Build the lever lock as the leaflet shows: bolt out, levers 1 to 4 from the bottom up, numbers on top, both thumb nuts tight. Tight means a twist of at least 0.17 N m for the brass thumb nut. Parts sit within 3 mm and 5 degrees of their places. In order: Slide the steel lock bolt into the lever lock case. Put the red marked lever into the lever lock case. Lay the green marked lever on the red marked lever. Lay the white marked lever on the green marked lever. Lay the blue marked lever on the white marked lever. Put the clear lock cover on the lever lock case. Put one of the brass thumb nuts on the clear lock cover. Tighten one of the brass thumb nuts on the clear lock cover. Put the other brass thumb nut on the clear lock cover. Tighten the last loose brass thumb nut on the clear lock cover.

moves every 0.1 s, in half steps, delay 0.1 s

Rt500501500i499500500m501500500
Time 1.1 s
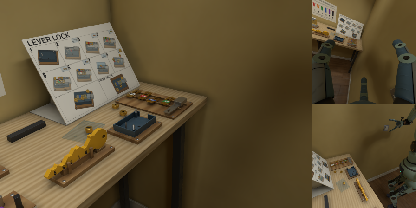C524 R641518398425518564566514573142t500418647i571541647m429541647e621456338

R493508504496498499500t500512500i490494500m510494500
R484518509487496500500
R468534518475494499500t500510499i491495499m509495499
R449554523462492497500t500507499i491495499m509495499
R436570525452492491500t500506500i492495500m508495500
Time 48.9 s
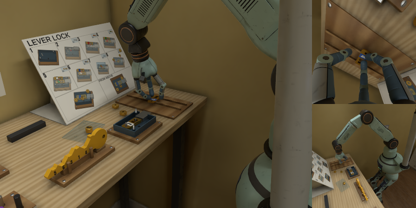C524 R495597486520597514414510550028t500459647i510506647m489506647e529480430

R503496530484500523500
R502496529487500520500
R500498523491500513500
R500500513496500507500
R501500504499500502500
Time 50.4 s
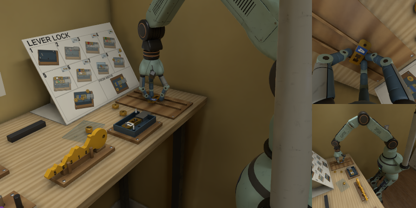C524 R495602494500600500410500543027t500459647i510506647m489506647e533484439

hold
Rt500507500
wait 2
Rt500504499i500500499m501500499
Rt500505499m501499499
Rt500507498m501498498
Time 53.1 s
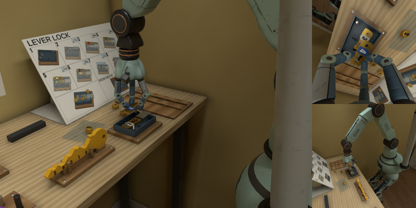C524 R480590445500600501414499552022t500467646i510507647m490507647e533466412

R496516495
hold
R501502502
hold
hold
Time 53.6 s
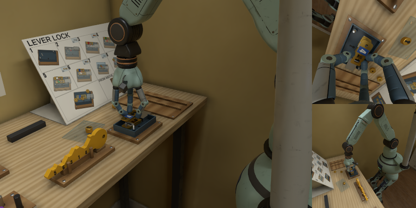C524 R479594443500600500414500552022t500467646i510507647m490507647e530468412

R500500500
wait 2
R499508498496502501500
R501514498495502504500
R502512499497502503500
R500508500
R500506500
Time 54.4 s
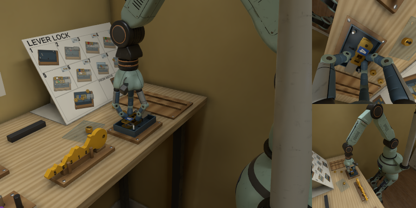C524 R479596442498600498415500553022t500467646i510507647m490507647e530468413

R500506500500498500500
R500506500
R500506500
R498506501500498500500
R500506500
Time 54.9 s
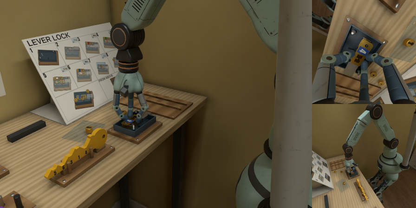C524 R479598442498600498415500552022t500467646i510507647m490507647e529469414

hold
hold
hold
Rt500489500i503502500m497502500
Rt500485499i504502500m496502500
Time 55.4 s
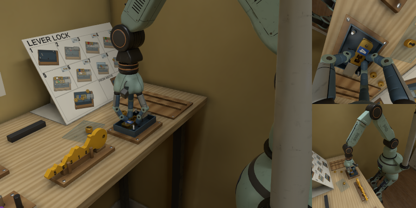C524 R479599442498600498414500551023t500467646i510507647m490507647e529470414

Rt500485499i505503500m495503500
Rt500495500i502501500m498501500
Rt500504501i499500500m499501501
Rt500507501i498499501m501500502
Ri498499500m502500501
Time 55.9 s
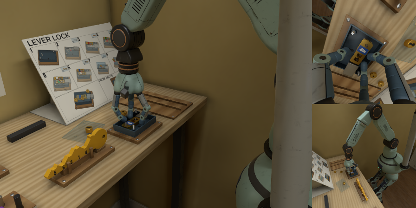C524 R479598442498600498414500552035t500455646i513509646m486508646e529470414

Ri499499500m503500501
Rt500501500m504500500
Rm503500499
Rm502501498
Rm499501499
R498498499m497500500
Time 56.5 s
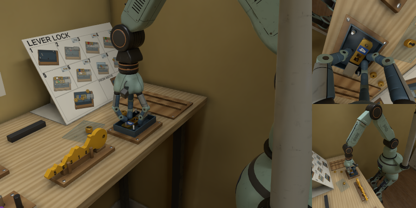C524 R479599442498600498414500552029t500459647i512508647m491508646e529470414

R496484499i501500500
R491468496500504500500m497500501
R472456491499514498500m498500500
R450450487499524498500
R437466485501532498500
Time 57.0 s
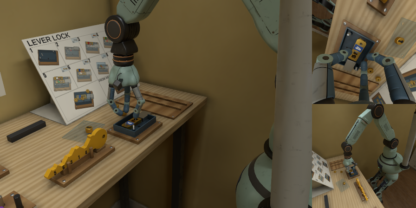C524 R475591441499600498418500558031t500459647i513508647m487507647e530468412

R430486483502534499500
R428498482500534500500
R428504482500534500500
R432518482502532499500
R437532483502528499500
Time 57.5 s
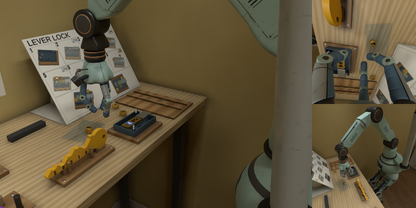C524 R456588437500600499441500581032t500459647i513508647m487508646e521473410

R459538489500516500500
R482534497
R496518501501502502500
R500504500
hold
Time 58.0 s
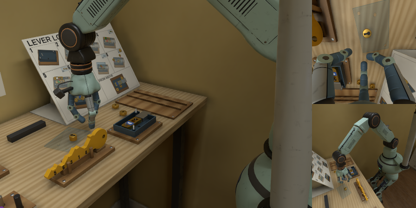C524 R448596435500600500450500587032t500459647i513508647m487508646e513481410

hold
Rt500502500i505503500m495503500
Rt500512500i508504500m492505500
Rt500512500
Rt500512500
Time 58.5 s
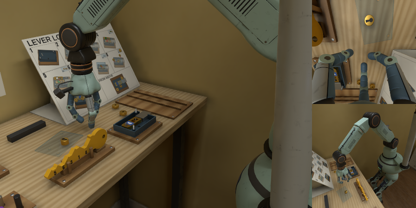C524 R448596435500600500450500587035t500466647i518511647m482511646e513481410

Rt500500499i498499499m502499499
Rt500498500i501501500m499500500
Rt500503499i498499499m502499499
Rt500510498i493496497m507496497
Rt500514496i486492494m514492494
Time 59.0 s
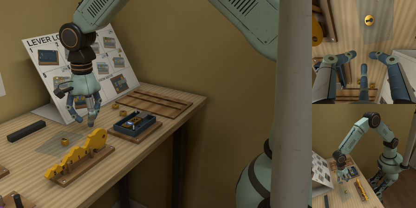C524 R448596435500600500450500587032t500472646i519511646m481511646e513481410

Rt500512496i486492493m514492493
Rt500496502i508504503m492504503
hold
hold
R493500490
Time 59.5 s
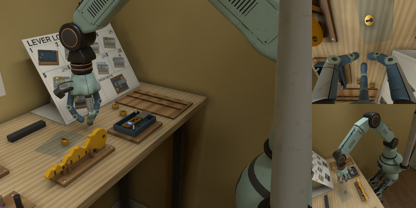C524 R448596435500600500450500587027t500477646i518510646m482510645e513481410

R483500478
R470502461
R461502447
R458502443
R461500447
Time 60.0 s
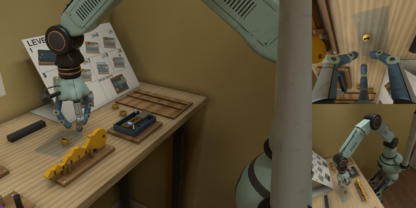C524 R441596425500600500450500587033t500475646i521512647m479512646e510483407

R469502459
R480500475
R492500488
hold
hold
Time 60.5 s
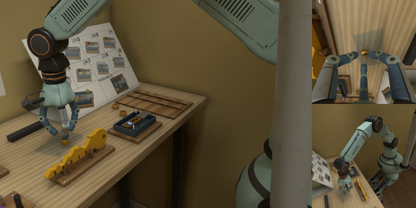C524 R435596417500600500450500587033t500475646i521512647m479512646e506485402

hold
hold
R499514502
R497528503
R497534503
R499528502
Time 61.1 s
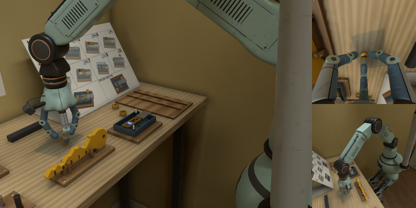C524 R435600418500600500450500587033t500475646i521512647m479512646e505487403

R500518500
hold
hold
hold
Rt500511500i491495500m509495500
Rt500505498i493496497m507497497
